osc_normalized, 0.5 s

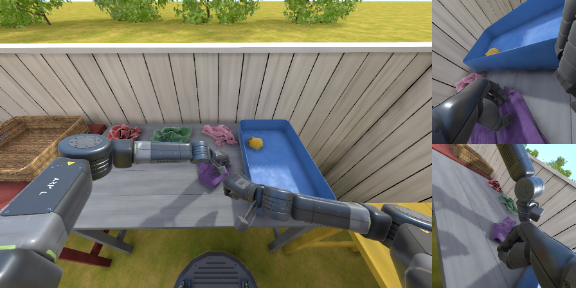R 351 -47 860, 19 16 -97, 75 62 24, 0, tips 14 40 123, 21 48 125, 5 49 124, -13 51 122, -28 53 109. L 503 -25 803, 1 -1 -100, -71 70 -2, 32, tips 15 -23 124, 21 -70 125, 4 -70 126, -13 -70 121, -28 -73 109. Base. Head 0 43. Camera 94 -1 1387, 70 0 -71, 0 -100 0

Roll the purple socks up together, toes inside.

[-0.002, 0.000, 0.001, 0.000, 0.000, 0.000, 1.00, 0.000, 0.000, 0.000, 0.000, 0.000, 0.000, 0.000, 0.000, 0.000, 0.000, 0.000, 0.000, 0.000, 0.000, 0.000, -0.003, 0.000, -0.032, -0.010, -0.010, -0.003, 0.34, 0.004, -0.001, 0.006, 0.000, 0.000, 0.000, 0.000, 0.000, 0.000, 0.000, 0.000, 0.000, 0.000, 0.000, 0.000, 0.000, 0.000, 0.000, 0.000, 0.000]
